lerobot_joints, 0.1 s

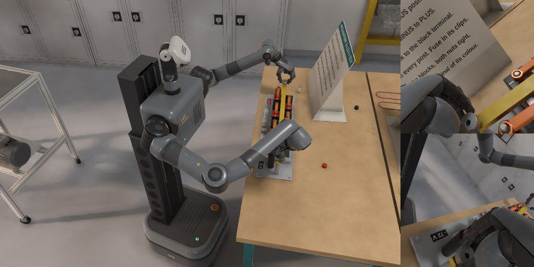R joints 73 28 -54 82 110 -90 -66, 509 65 128, -1 0 -100, -70 72 0, 25, tips 17 26 124, 25 67 125, 6 68 125, -13 40 66. L joints -22 49 48 114 61 -83 0, 368 625 129, 0 0 -100, -97 -25 0, 22, tips 18 -26 123, 25 -65 124, 6 -65 124, -13 -40 62. Torso joints 580. Base. Camera 731 -947 1229, -37 63 -68, 89 45 -7
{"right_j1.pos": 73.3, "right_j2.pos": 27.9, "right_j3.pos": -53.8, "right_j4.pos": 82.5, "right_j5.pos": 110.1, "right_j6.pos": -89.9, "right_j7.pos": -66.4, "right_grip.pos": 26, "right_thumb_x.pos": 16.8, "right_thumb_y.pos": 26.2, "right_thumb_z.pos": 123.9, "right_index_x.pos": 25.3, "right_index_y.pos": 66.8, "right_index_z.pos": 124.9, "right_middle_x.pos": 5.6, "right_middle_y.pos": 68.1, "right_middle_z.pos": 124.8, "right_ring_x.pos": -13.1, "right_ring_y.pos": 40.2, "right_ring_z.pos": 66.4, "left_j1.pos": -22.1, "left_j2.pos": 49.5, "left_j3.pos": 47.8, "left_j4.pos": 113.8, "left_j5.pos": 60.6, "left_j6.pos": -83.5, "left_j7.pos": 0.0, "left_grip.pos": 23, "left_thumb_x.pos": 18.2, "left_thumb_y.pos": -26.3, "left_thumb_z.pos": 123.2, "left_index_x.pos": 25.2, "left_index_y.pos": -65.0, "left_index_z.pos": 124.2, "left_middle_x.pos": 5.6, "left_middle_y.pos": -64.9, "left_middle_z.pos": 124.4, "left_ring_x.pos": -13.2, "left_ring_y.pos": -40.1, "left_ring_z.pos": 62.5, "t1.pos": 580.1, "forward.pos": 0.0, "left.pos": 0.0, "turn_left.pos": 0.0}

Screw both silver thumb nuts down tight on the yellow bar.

{"right_j1.pos": 71.3, "right_j2.pos": 31.2, "right_j3.pos": -53.5, "right_j4.pos": 87.9, "right_j5.pos": 107.6, "right_j6.pos": -83.9, "right_j7.pos": -56.7, "right_grip.pos": 7, "right_thumb_x.pos": 19.8, "right_thumb_y.pos": 54.2, "right_thumb_z.pos": 113.8, "right_index_x.pos": 23.3, "right_index_y.pos": 46.8, "right_index_z.pos": 118.9, "right_middle_x.pos": 5.6, "right_middle_y.pos": 53.1, "right_middle_z.pos": 118.8, "right_ring_x.pos": -13.1, "right_ring_y.pos": 40.2, "right_ring_z.pos": 63.4, "left_j1.pos": -21.4, "left_j2.pos": 51.0, "left_j3.pos": 49.2, "left_j4.pos": 110.5, "left_j5.pos": 68.1, "left_j6.pos": -84.6, "left_j7.pos": -10.8, "left_grip.pos": 7, "left_thumb_x.pos": 19.2, "left_thumb_y.pos": -52.3, "left_thumb_z.pos": 114.2, "left_index_x.pos": 24.2, "left_index_y.pos": -52.0, "left_index_z.pos": 120.2, "left_middle_x.pos": 5.6, "left_middle_y.pos": -52.0, "left_middle_z.pos": 118.4, "left_ring_x.pos": -13.2, "left_ring_y.pos": -40.1, "left_ring_z.pos": 59.5, "t1.pos": 580.0, "forward.pos": 0.1, "left.pos": 0.0, "turn_left.pos": 0.0}
